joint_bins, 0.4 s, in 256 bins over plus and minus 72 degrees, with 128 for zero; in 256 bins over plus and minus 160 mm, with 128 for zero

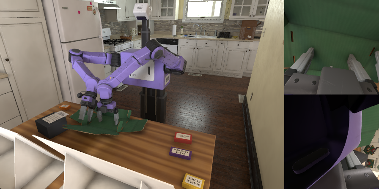R joints 108 46 61 115 -108 -64 5, 572 -146 47, 63 8 -78, 77 10 63, 61. L joints 125 -13 36 79 -13 -61 75, 498 -40 15, 1 0 -100, 14 -99 0, 94. Torso joints 728. Base. Camera 1225 523 582, -83 -39 -41, -42 91 -1

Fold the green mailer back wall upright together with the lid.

135 120 132 112 191 108 100 173 128 128 128 128 128 128 128 255 128 128 128 128
